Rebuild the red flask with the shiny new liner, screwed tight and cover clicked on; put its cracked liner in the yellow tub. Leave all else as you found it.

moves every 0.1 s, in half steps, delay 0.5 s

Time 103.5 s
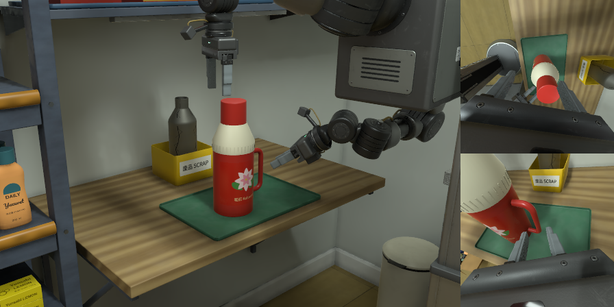C519 R533616573425558533540500592036e636588587 L495560545500600500461500592086e470469494

hold
hold
hold
hold
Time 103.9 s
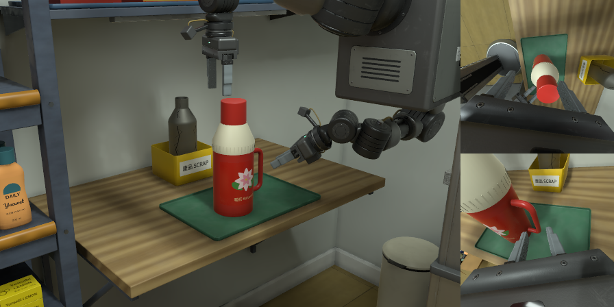C519 R533616573425558533540500592036e636588587 L495560546500600500461500592086e470469494

hold
hold
hold
hold
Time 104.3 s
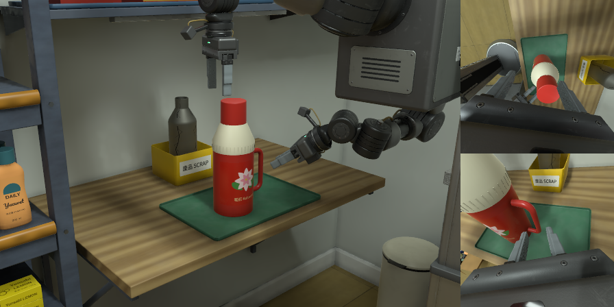C519 R533616573425558533540500592036e636588587 L495560546500600500461500592086e470469494

done
